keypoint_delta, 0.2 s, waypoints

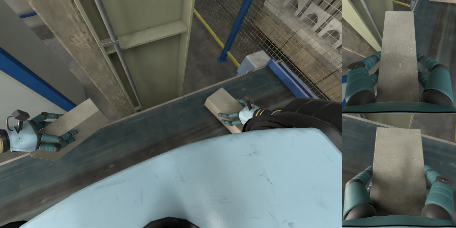R 276 582 275, -36 77 53, 79 -6 62, 94, tips 18 -55 131, 19 56 132, -19 56 130, -19 -57 131. L -348 450 146, 49 74 46, 70 -1 -72, 58, tips 18 36 131, 19 -38 131, -19 -38 131, -19 36 131. Base. Head -23 66. Camera 961, 0 91 41, 100 0 0

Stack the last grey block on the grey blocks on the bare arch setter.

R506503503504493506481503487t500528500i500455497m500458499r500542500 L499493498491498512512498490t500474493i500540487m500540487r500461487 B500500500 E501500
